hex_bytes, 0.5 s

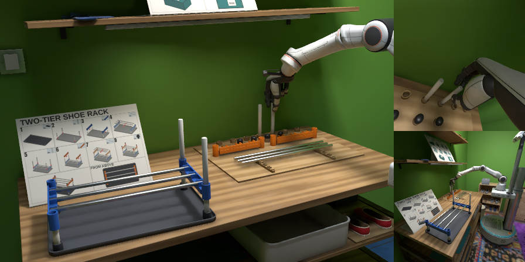R 335 447 1840, -3 98 18, -16 -18 97, 29, tips 22 41 177, 34 91 178, 9 92 178, -14 57 94, -30 55 85. Base. Camera 602, -1 29 96, 100 4 0

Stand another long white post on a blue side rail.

7FB780AC3800800800E4D7F685E801800787801800792800800800800800800800800800800
